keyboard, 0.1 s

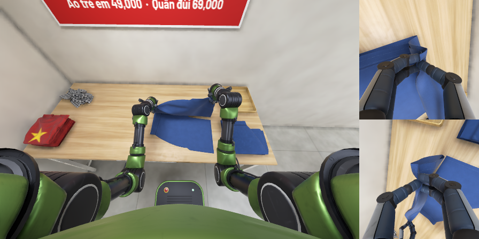R 199 566 527, 0 87 49, 37 46 -81, 0, tips 0 -5 141, 12 7 143, -12 6 144. L -182 699 551, 0 90 44, 40 -41 82, 0, tips 0 6 141, 12 -7 144, -12 -6 144. Base. Head 0 57. Camera 1649, 0 84 54, 100 0 0

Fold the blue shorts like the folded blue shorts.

R> f4 s7 L> f3 s5
